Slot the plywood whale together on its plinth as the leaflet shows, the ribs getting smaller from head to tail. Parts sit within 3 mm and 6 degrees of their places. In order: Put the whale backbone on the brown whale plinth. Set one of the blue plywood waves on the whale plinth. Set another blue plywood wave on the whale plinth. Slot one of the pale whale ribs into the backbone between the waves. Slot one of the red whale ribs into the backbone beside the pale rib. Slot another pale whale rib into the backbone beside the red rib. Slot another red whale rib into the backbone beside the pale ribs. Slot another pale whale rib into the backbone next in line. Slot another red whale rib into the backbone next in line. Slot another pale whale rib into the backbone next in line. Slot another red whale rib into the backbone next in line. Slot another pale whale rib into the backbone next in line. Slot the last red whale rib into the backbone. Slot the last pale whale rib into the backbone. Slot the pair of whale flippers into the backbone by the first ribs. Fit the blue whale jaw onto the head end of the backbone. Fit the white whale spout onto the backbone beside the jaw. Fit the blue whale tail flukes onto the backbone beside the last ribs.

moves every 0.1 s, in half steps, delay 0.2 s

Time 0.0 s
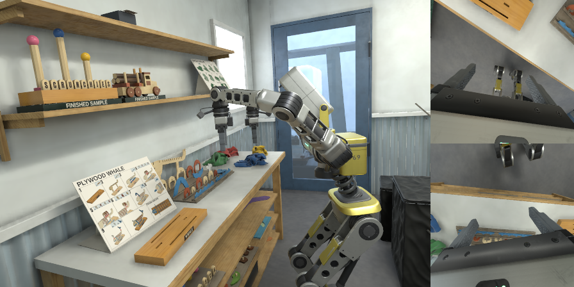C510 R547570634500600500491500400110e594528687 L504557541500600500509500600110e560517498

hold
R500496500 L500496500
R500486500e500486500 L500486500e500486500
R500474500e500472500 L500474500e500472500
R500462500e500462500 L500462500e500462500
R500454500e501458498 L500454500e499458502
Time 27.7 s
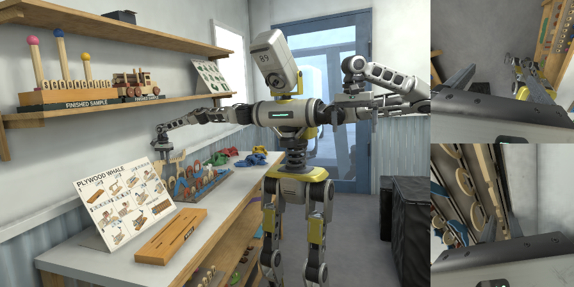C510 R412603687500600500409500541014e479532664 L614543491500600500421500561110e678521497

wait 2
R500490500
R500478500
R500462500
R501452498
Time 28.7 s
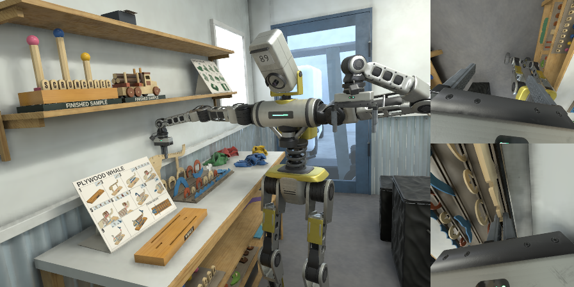C510 R413594686498600501409498541006e484529669 L613544491500600500421500561110e678521497

R534468448509498524500
R541460433509498524500
R548456423508498521500e565476526
R553456416506498515500e549482516
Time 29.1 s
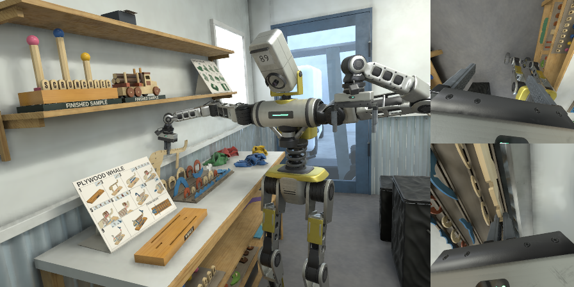C510 R418585678481598509410479539006e500524680 L614543491500600500421500561110e678521497

R553462414502498507500e529486507
R553474410e514488502
R552488406500498500500e502494501
R553500404e489498496
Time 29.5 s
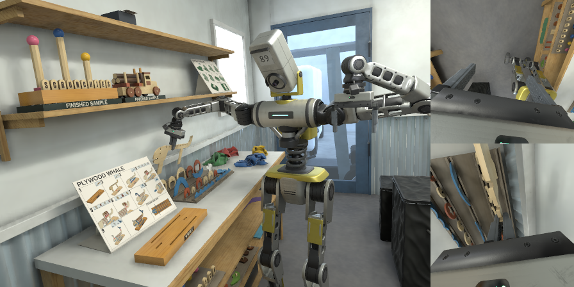C510 R429576661469594513414466537006e512519684 L614543491500600500421500561110e678521497

R549508402499498497500e475500492
R545514401499498497500e462504488
R543514401e449508481
R541514400498498499500e438510471
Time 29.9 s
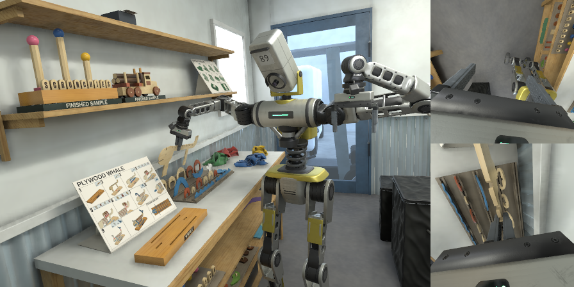C510 R440575641468594513413466536006e510518683 L614543491500600500421500561110e678521497

R537514401e428518464
R533514399500498500500
R529512398500498500500
R528514396
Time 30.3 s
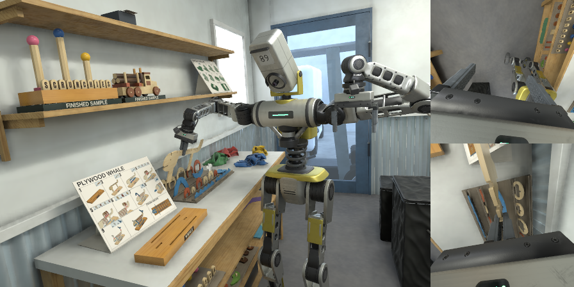C510 R449578619469594513413466536006e497521678 L614543491500600500421500561110e678521497

R526514395498498499500
R522514396
R519514397500498500500
R516514394
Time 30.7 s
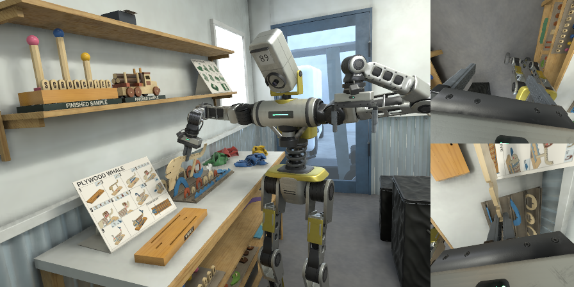C510 R455581597469594512412466534006e477528662 L614543491500600500421500561110e678521497

R514512393
R510512394497498501500
R508514393
R506514392500496500500e485518392
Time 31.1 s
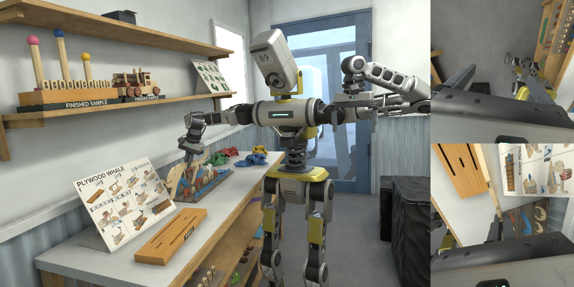C510 R459584574469594512412466534006e464538638 L614543491500600500421500561110e678521497

R501512393e491496392
R498512392e498484398
R495512393e507490403
R493512394497498501500e515496402
